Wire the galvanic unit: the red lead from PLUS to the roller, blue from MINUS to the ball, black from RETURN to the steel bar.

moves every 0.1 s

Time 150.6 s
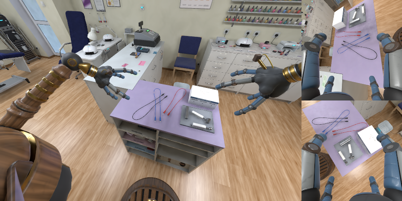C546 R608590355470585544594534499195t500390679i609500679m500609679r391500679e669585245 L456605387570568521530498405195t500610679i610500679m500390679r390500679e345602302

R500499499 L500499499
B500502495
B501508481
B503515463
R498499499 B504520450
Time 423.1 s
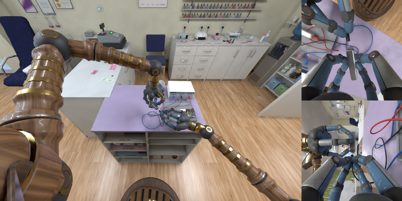C546 R519644361411496545466573440005t500488679i513500678m501513679r488500680e638645241 L503642381500600500469500405023t500523677i519491675m506481675r481509675e407536358

R497498502498500499500
hold
R498499500
R498499501
R498499502
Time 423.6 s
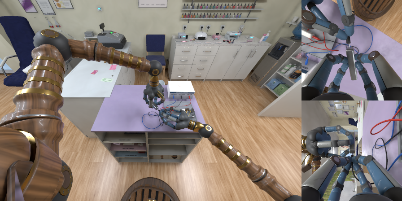C546 R518643363411497545467572439005t500488679i513500678m501513679r488500680e639643244 L503642381500600500469500405023t500523677i519491675m506481675r481509675e407536358

R497499502
R497499502
R498500502
R498500501
R498499500t500510495i488500493m499486492r515500491
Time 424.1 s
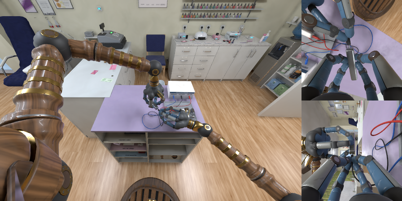C546 R517643364411497545467572439005t500488679i513500678m501513679r488500680e639644246 L503642381500600500469500405023t500523677i518491675m506481675r481509675e407536358

Rt500511494i486500492m499484491r517500490
Rt500512494i485500492
hold
R497499501r517500490
R496499502m499483490
R496499503
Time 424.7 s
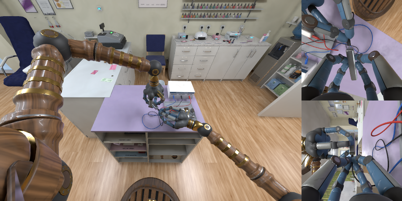C546 R517643364411497545467572439004t500489679i512501678m501513679r489500680e639644246 L503642382500600500469500405023t500523677i518491675m506481675r481508675e407536358

R495499504
R495499504
R495499505
R495499505
R494499505
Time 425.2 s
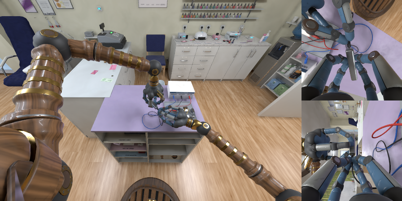C546 R515643366411497545467572439004t500489679i512501678m500513679r488500680e638644249 L502642382499600500469500405023t500522677i518490675m505480676r481508675e407536358

R493500506
R493500506 Li477513486m497525484r522488486
R494499505
R494499505
Lt500483490i478511486m495525485r523493486
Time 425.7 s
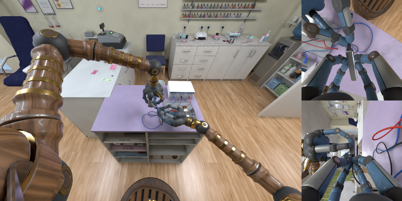C546 R514643368411497545467572439004t500490679i512501678m500514680r488501680e638644251 L502642383499600501469500405023t500522677i518489675m505479676r481507675e407535358

hold
R496499501
R499499496
R501499493
R502500491
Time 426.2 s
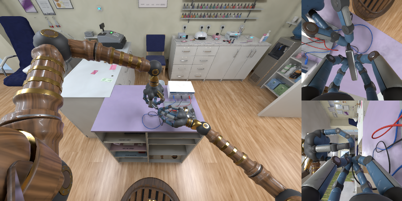C546 R515643366411497546467572439004t500489679i512501679m500513679r488500680e638644249 L503642381500600500469500405023t500522677i517489675m505480676r482509675e407536358

R502500492
Rt500510494i487499493m499485492r516500491
Rt500511494i486500492m499484491r517500491
Rt500512493i485500491m499483490r518500490
hold
Li477510485m494524485r520489487
hold
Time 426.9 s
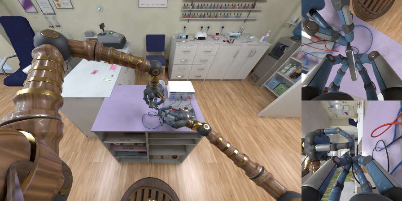C546 R516643365411497546466572439005t500489680i513500679m501513679r489500680e638644247 L503642381500600500469500405023t500522677i518489675m505480676r482510675e407536358

hold
R499499499500500500500
hold
hold
hold
R499499499
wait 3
Rt500511493
Rt500504496i493500495m499491494r508500493
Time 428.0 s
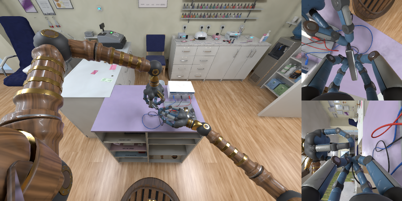C546 R516643366411497546466572439005t500489679i513500679m501513679r489500680e638644248 L503642381500600500469500405023t500522677i518489675m505480676r482510675e407536358

Rt500492499i506500499m499505498r494500498
Rt500484501i513500500m499514500r485501499
Rt500485500i514500501m499515500r484501500
Rt500491500i511500501m500512501
Ri505500501m500505501r495500501
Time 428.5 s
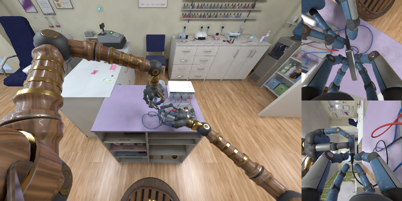C546 R516643365411497546466572439034t500473679i526500679m500526678r474500678e638644248 L503642381500600500469500405022t500522677i518489675m505480676r482510675e407536358

Ri501500500
Rt500501500
hold
Rm500499500
hold
hold
Lt501482489m494523486r520488488
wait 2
R500499498
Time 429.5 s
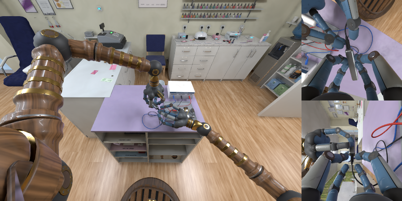C546 R516643365411497546466572439034t500473679i527500679m500527679r473500679e638644248 L503642381500600500469500405022t500522677i518489675m505480676r482510675e407536358

R502500497
R506500496
R511500495500499500500
R518499495
R530498495
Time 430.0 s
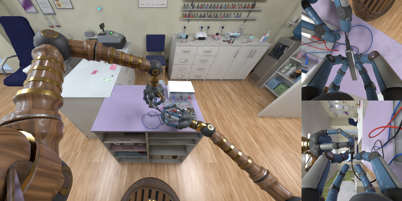C546 R523643363411497545467572439034t500473679i527500679m500527679r473500679e640643243 L503642381500600500469500405022t500522677i517489675m505480676r482510675e407536358

R542495495 L500499499
R551490494 L502499500
R555485494 L505500501500501500500
R557481494 L512502504500504500500
R556478495 L519504507500508500500
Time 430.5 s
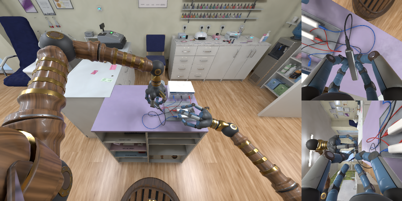C546 R549637361411498546467572439034t500473679i527500679m500527679r473500679e645637230 L506642383500600500466500406022t500522677i517489675m505480676r482510675e410537360

R555476495 L525506510501514499500
R555475495 L530508512501520498500e528515510
R554474495 L532510513501523499500
R552474495 L533512513501523500500
R544478495 L531517512501522501500
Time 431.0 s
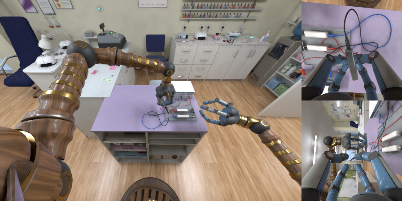C546 R582623358411498545467572439034t500473679i527500679m500527679r473500679e652627222 L525649390500600499431500427022t500522677i517489675m505480676r482510675e425547365

R534483497501500500500 L527522511501519501500e536523507
R520488498 L519526508501512500500e528522505
R509493499 L511527505e518520503
R502496499 L504523502501501499500e511517502
L500517499e505513501
